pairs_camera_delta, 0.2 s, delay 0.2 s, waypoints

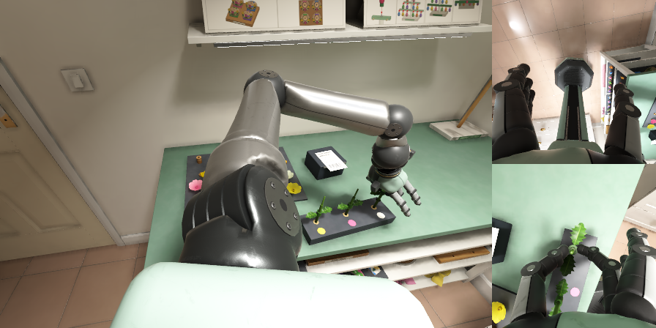R 436 83 701, 42 48 77, 57 52 -63, 11, tips 0 -17 145, 23 84 142, 0 12 146, -23 84 142. L -434 292 135, 0 76 65, 7 -65 76, 126, tips 0 76 145, 23 -74 147, 0 -74 147, -23 -74 147. Base. Head -86 41. Camera 644, 0 -76 -65

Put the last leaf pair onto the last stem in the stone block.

R: position x=+0 y=+7 z=+7 rotation rx=-0.1 ry=-0.5 rz=-0.6 grip=-11 thumb thumb_x=+0 thumb_y=+5 thumb_z=-2 index index_x=+0 index_y=+0 index_z=+0 middle middle_x=+0 middle_y=-7 middle_z=-3 ring ring_x=+0 ring_y=+0 ring_z=+0 | L: position x=+0 y=+0 z=+0 rotation rx=+0.1 ry=+0.0 rz=+0.1 | base forward=+0 left=+0 turn_left=+0.0
